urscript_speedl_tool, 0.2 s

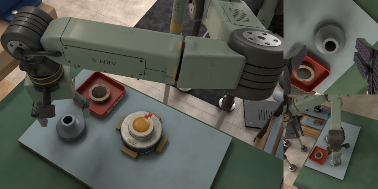R -182 561 334, 0 100 -1, -100 0 -10, 84. Camera 652, 0 82 57, 100 1 0

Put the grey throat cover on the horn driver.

speedl(in_tool([0.000, -0.003, 0.097, 0.00, 0.00, 0.00]), a=5)
rq_move(75)
